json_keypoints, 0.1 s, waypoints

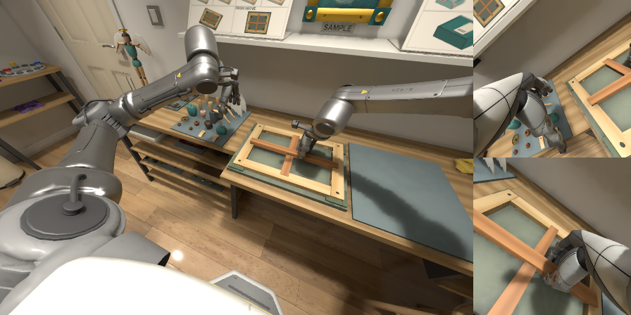R 656 -20 46, -14 5 -99, 99 3 -14, 24, tips 15 30 134, 25 70 135, 7 70 135, -11 69 131. L 614 279 200, 0 0 -100, -100 0 0, 104, tips 9 10 133, 25 -112 135, 6 -113 135, -11 -113 131. Base. Head 24 46. Camera 130 34 500, 63 28 -72, 41 -91 0
{"right": {"points": [672.2, -25.8, 165.2, 634.1, -20.6, 49.5, 677.3, -19.3, 43.5], "thumb": [15.2, 30.1, 133.6], "index": [24.9, 69.9, 135.4], "middle": [6.5, 69.9, 135.0], "ring": [-11.1, 69.5, 131.5]}, "left": {"points": [614.9, 278.8, 320.0, 552.6, 278.8, 200.2, 676.3, 278.9, 199.8], "thumb": [8.8, 10.0, 133.1], "index": [24.9, -112.4, 134.9], "middle": [6.5, -112.6, 135.3], "ring": [-11.3, -113.2, 131.3]}, "base": [0.0, 0.0, 0.000], "head": [0.421, 0.800]}

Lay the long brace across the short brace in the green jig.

{"right": {"points": [672.0, -27.0, 166.0, 641.0, -20.4, 49.4, 669.7, -19.6, 45.4], "thumb": [17.3, 72.2, 114.6], "index": [21.6, 44.6, 125.2], "middle": [6.4, 57.1, 130.0], "ring": [-11.1, 62.0, 129.1]}, "left": {"points": [614.3, 278.3, 320.4, 552.3, 278.4, 200.5, 676.0, 278.5, 200.3]}, "base": [-0.3, -0.8, 0.000], "head": [0.405, 0.800]}
